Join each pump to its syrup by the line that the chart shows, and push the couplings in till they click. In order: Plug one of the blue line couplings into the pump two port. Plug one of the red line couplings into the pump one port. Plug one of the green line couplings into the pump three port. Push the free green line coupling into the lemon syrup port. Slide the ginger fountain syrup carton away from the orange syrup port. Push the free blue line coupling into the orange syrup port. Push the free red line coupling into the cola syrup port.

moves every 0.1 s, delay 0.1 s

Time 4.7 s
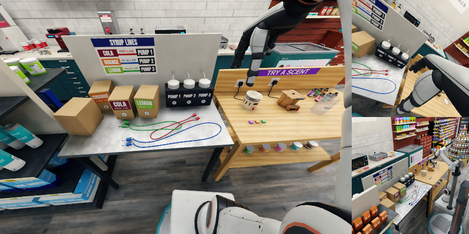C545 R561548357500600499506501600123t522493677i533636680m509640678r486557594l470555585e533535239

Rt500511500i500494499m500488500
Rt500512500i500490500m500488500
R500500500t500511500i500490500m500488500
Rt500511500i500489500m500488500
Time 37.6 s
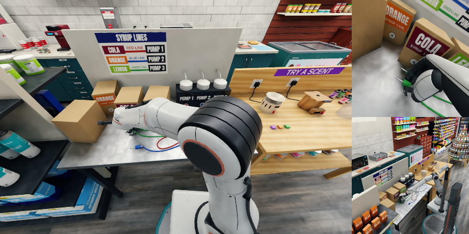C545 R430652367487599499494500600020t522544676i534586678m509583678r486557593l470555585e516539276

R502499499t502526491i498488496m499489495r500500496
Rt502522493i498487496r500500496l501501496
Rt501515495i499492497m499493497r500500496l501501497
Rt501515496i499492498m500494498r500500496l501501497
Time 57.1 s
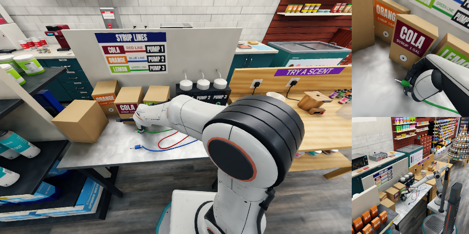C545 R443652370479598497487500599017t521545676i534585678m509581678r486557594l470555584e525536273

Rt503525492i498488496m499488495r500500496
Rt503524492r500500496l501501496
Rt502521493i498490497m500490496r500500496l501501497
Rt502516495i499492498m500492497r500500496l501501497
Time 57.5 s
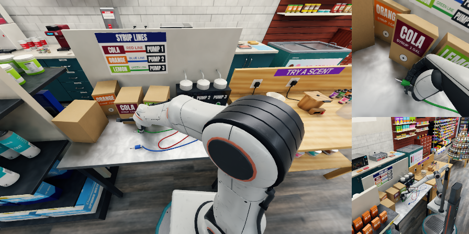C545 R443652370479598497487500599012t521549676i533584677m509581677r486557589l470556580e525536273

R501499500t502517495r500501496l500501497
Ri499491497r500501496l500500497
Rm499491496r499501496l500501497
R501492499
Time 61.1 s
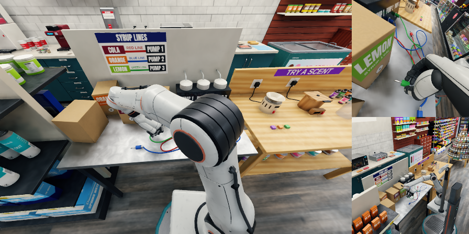C545 R464642361485598515598516491012t520549677i534582678m510581679r486561579l469559572e512541282

hold
hold
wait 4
R501498507500504500500
R502498516499508500500
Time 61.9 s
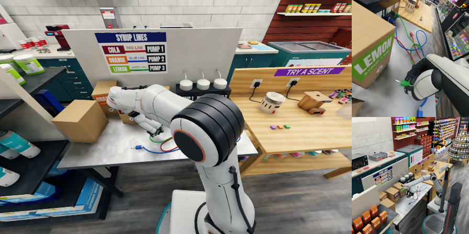C545 R464642361485598515598516491012t520549676i533582678m510581678r486561579l469559572e512541282

R503499523498509500500
R504498526498509501500
R504498524499506501500
R503499519
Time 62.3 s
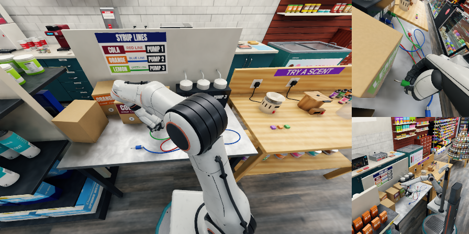C545 R465642371487598515596516478012t520549676i533582678m510581678r486561579l469559572e508546290

R502499512
R501498507501500500500
R501498504
R501498504
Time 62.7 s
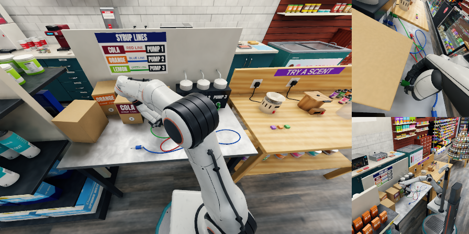C545 R466642377487598514596516476012t521549676i533582678m510581678r486561579l469559572e507549294

R501498504
R501497506
R502498508
R502499509
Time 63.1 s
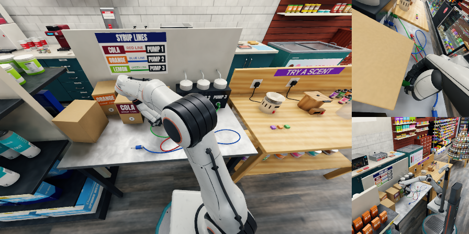C545 R466641378487598514596516476012t520549676i533583678m510581678r486561579l469559572e506549296

R502500510
R502500511
hold
R502500511
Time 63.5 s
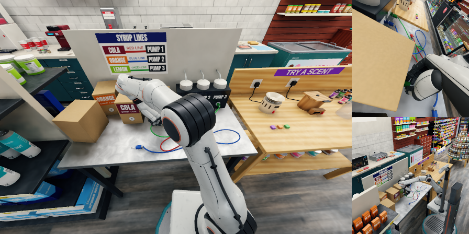C545 R466641379487598513596516475011t518549676i533582678m509581678r486561579l469559572e506550297

hold
hold
hold
R502501504
R501502498
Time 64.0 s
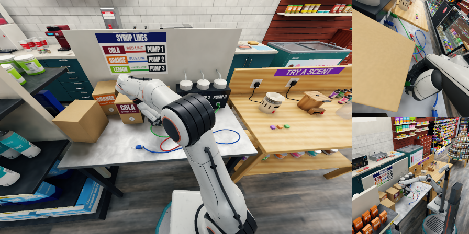C545 R466641379487598513596516475011t517549676i533582678m509581679r486561579l469559572e506550297

R500501493
R500500489501500500500
R500499483
R499499480
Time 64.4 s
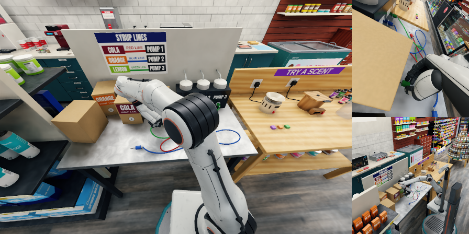C545 R466642376487598515596516476011t519549676i533582678m510581679r486561579l469559572e507548293

R499498480
R499498483
R500499490
hold
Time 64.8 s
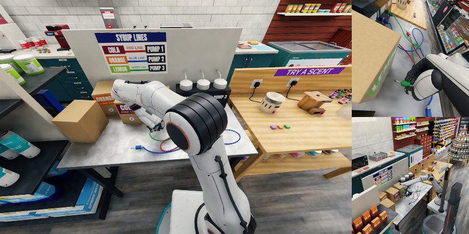C545 R465641368487598516596516476011t519549676i533582678m510581679r486561579l469559572e509545289

hold
hold
R502499509500501500500
R503499518500502500500
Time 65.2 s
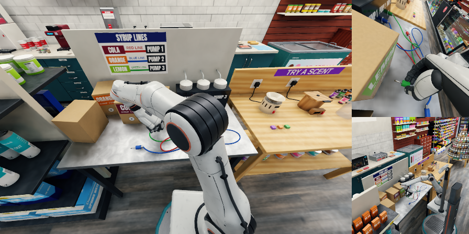C545 R465642368487598515596516476011t519549676i533582678m510581679r486561579l469559572e509545288

R503499520500502500500t505524492i498488496
R502499517t504519494i499491497m498489495
R501498511t504521494i499490497m498488495
R501499506t504520494i498491497m499489495
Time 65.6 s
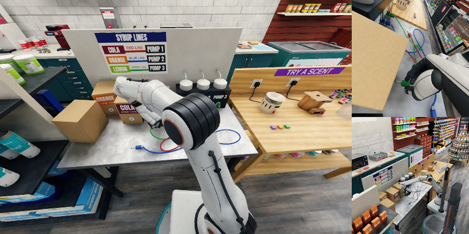C545 R466641376488598516595516474011t519549676i534582678m510581679r486561579l469559572e507548294

R502498505i498491497
R502498504
R501497504
R501497506t505523493i498490497m499487494
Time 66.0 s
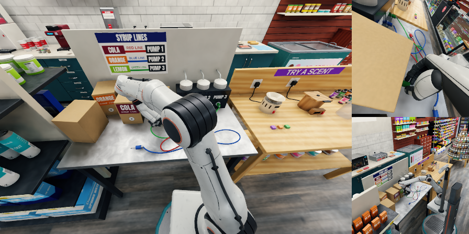C545 R466641378488598515595516474011t518549677i534581678m509581679r486561579l469559572e506549295

R501498507t505525492i498488496m499486494
R502499509t506528490i498487495m499485493
R502500510
R502500512
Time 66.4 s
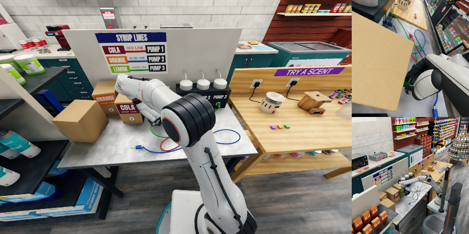C545 R466641379488598515595516473011t517549676i534581678m509581679r486561579l469559572e506550297

Rm499484493
R502500511
hold
hold
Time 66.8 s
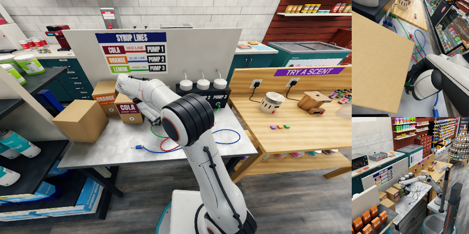C545 R466641380488598514595515473010t517550676i534580678m509582679r486561579l469559572e506551298

hold
R501500504
R501501499
R501500494
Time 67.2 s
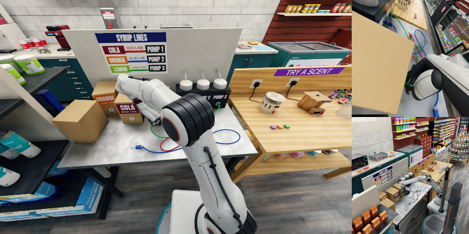C545 R466641379488598515595516473010t517550676i534580678m509582679r486561579l469559572e506550297

R500500490
R499499484
R499498480
R499498480
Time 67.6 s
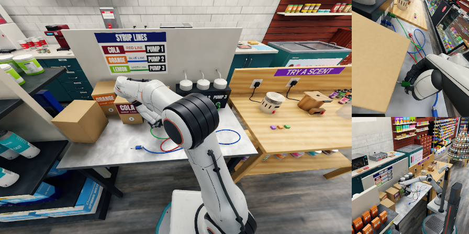C545 R466642375488598516595516474010t518550676i534580678m510581679r486561579l469559572e507548293

R499499483
R500499490
R501499496
hold
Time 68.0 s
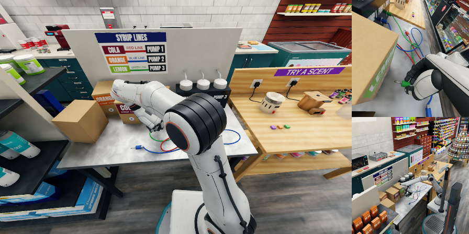C545 R465641369488598517595516474010t518550676i534580677m510581679r486561579l469559572e509545289

hold
R501498509498502501500
R501496519496504501500
R502497521496504500500
